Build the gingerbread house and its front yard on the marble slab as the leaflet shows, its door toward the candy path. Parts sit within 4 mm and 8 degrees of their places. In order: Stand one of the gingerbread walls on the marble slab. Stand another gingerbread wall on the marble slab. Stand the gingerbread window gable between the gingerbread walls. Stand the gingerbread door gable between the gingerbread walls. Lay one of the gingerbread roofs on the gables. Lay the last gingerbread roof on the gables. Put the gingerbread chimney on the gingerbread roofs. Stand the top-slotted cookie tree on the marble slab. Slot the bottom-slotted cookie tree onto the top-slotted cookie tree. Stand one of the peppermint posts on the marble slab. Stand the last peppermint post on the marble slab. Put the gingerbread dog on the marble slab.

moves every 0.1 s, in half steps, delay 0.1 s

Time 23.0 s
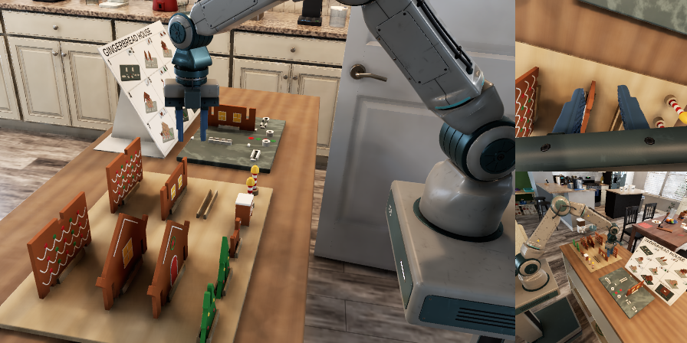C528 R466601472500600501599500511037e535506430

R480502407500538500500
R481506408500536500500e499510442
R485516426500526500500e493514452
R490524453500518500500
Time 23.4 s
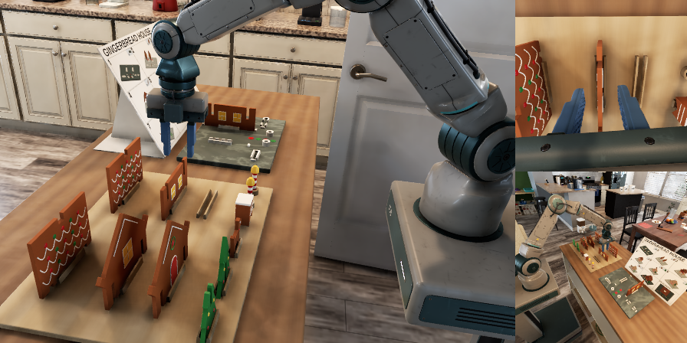C528 R462602454500600501599500487037e535507419

R496518479
hold
R500500500
hold
hold
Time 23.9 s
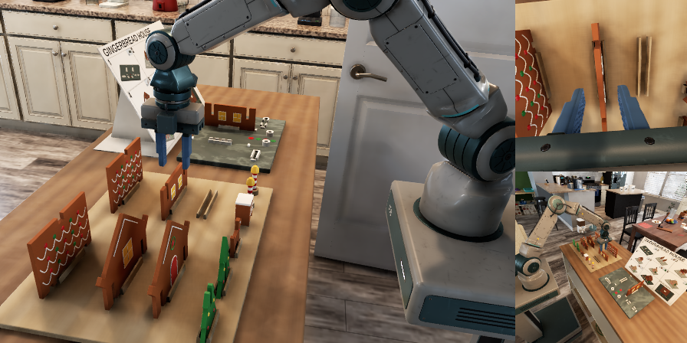C528 R462605452500600501599500483037e534508417

hold
R500514500
R500530500
R500544500498500499500
R500546500498500499486
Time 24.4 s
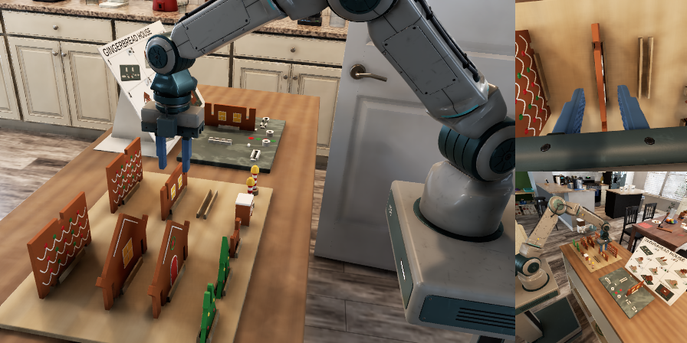C528 R462607452500600501599500483037e533509417

R500542500
R500532500
R500518500
hold
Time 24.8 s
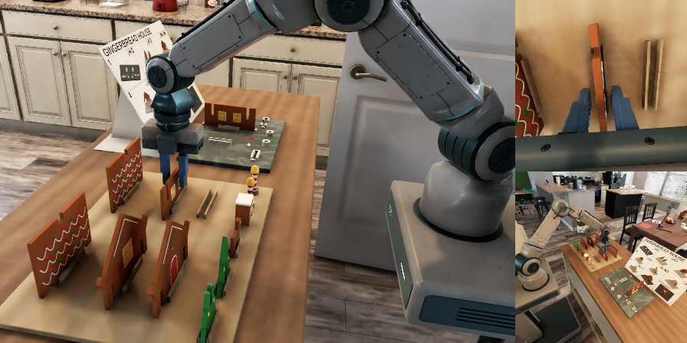C528 R462616452501600500599499483023e530513418

hold
R500500500500502500477
hold
hold
